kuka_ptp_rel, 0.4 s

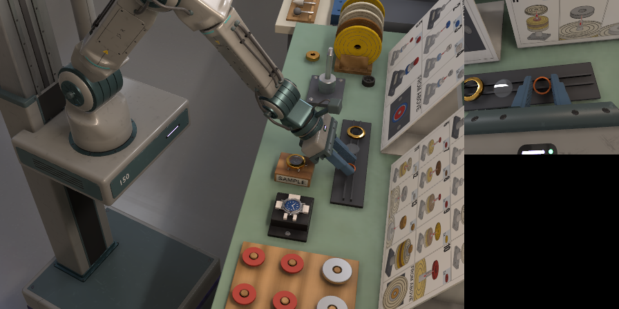R joints 3 32 22 119 26 -18 147, 632 163 914, 69 21 -69, 28 -96 -1, 30. Torso joints 491. Camera 904 -754 1823, -39 62 -69, 86 51 -2

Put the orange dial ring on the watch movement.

PTP_REL {A1 0.60, A2 -6.65, A3 -2.95, A4 1.95, A5 4.32, A6 4.07, A7 -0.74}
GRIP(28.6)
